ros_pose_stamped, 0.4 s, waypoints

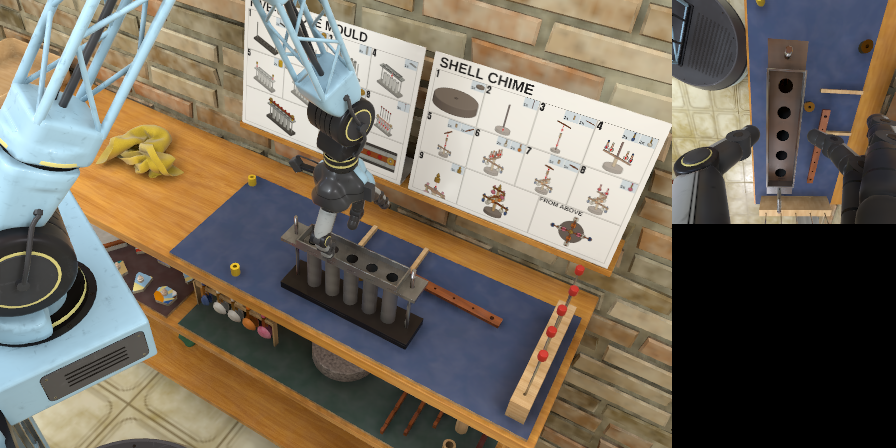R 592 3 203, 3 1 -100, 92 40 3, 64, tips 0 -45 176, 30 112 168, 0 42 178, -30 114 166. Camera 79 -702 1078, 42 58 -70, 82 -57 1
pose: {position: {x: 0.5923, y: 0.0029, z: 0.2033}, orientation: {x: 0.549, y: 0.836, z: 0.011, w: 0.010}}
gripper: {position: 0.0639}
thumb: {thumb_x: 0.0000, thumb_y: -0.0449, thumb_z: 0.1758}
index: {index_x: 0.0303, index_y: 0.1116, index_z: 0.1675}
middle: {middle_x: 0.0000, middle_y: 0.0424, middle_z: 0.1780}
ring: {ring_x: -0.0303, ring_y: 0.1140, ring_z: 0.1659}

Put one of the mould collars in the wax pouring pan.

pose: {position: {x: 0.5486, y: 0.0874, z: 0.2113}, orientation: {x: 0.547, y: 0.837, z: 0.009, w: 0.008}}
gripper: {position: 0.0658}
thumb: {thumb_x: 0.0000, thumb_y: -0.0458, thumb_z: 0.1758}
index: {index_x: 0.0303, index_y: 0.1237, index_z: 0.1572}
middle: {middle_x: 0.0000, middle_y: 0.0438, middle_z: 0.1780}
ring: {ring_x: -0.0303, ring_y: 0.1243, ring_z: 0.1576}
